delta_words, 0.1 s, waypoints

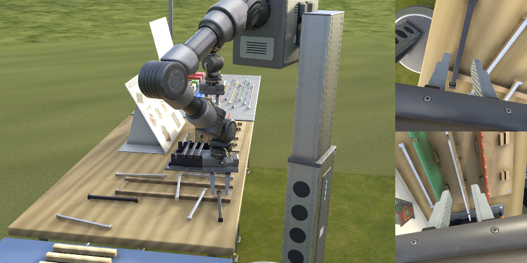R 70 557 2068, 0 100 0, 99 0 -16, 32. L 78 647 1396, 0 100 0, -100 0 2, 33. Base. Camera 708, 0 31 95, 100 -1 0

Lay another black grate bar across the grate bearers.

R left 1 tipaway 0 L down 19 close 7
